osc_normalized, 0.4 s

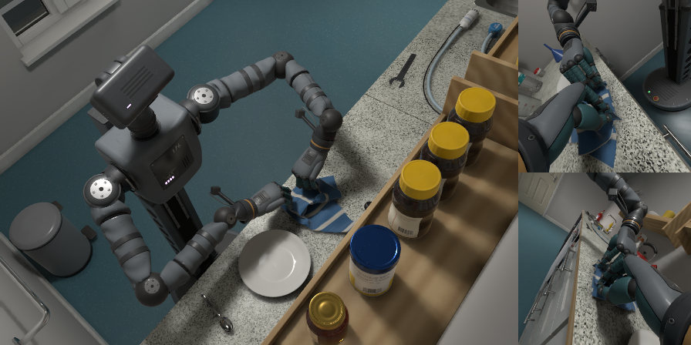R 338 165 961, 12 46 -88, 22 85 48, 0, tips 17 41 123, 21 55 126, 5 54 126, -13 47 122, -28 49 109. L 356 255 962, 0 0 -100, 9 100 0, 0, tips 15 -40 125, 22 -51 126, 5 -52 126, -13 -47 121, -28 -49 110. Camera 866 -317 2136, -45 36 -82, 76 64 -14

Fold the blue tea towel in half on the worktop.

[-0.002, 0.000, 0.001, 0.000, 0.000, 0.000, 1.00, 0.000, 0.000, 0.000, 0.000, 0.000, 0.000, 0.000, 0.000, 0.000, 0.000, 0.000, 0.000, 0.000, 0.000, 0.000, -0.002, 0.015, 0.056, 0.000, 0.000, 0.000, 1.00, 0.000, 0.000, 0.000, 0.000, 0.000, 0.000, 0.000, 0.000, 0.000, 0.000, 0.000, 0.000, 0.000, 0.000, 0.000]
